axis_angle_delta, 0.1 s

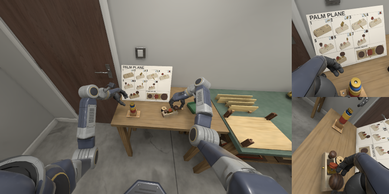R 616 -165 76, 0 -5 -100, 14 99 -5, 40, tips 14 17 125, 24 73 126, 6 72 125, -11 43 56, -22 41 51. L 560 199 160, 4 -53 -85, -100 -8 0, 54, tips 15 -12 125, 24 -81 126, 6 -81 125, -10 -40 66, -21 -39 59. Base. Head 6 43. Camera 117 9 624, 72 8 -69, 11 -99 0

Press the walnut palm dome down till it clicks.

right position: -0.1 0.0 0.1; gripper: 4.7; thumb: 0.1 -0.1 0.0; index: 0.0 0.5 0.0; middle: 0.0 0.4 0.0; ring: 0.0 -0.1 0.4; little: 0.0 -0.1 0.3
left position: 0.0 0.0 0.0; gripper: 5.5; thumb: 0.0 0.0 0.0; index: 0.0 0.0 0.0; middle: 0.0 -0.1 0.0; little: 0.0 0.0 0.0
base: 0.0 0.0 0.0
head: -0.1 0.0
